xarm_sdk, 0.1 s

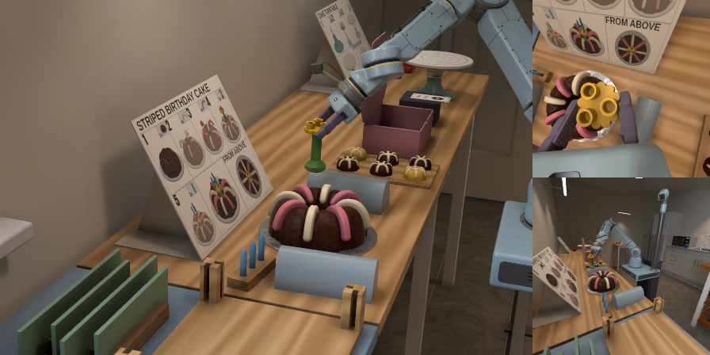R 595 129 193, 64 30 -70, 43 -91 0, 57. Base. Camera 124 1935 753, 29 -89 -35, -95 -32 4
arm.set_servo_cartesian([595.1, 129.3, 192.7, 179.8, -45.2, 25.3])
arm.set_gripper_position(671)
base.move(0.0, 0.0, 0.0)

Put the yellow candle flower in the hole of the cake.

arm.set_servo_cartesian([581.8, 177.9, 199.2, 179.8, -45.2, 34.2])
arm.set_gripper_position(626)
base.move(0.0, -0.2, 0.0)
